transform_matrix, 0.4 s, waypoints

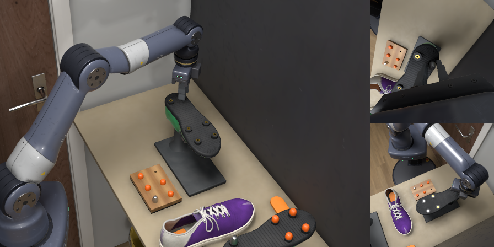R 519 354 213, 0 0 -100, 34 94 0, 25. Camera 377 -1030 1442, 8 71 -70, 100 -7 4
matrix: -0.940 0.341 -0.003 0.519 0.341 0.940 0.000 0.354 0.003 -0.001 -1.000 0.213; gripper: 0.025

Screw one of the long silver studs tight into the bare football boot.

matrix: -0.806 -0.591 -0.002 0.519 -0.591 0.806 -0.003 0.354 0.004 -0.001 -1.000 0.214
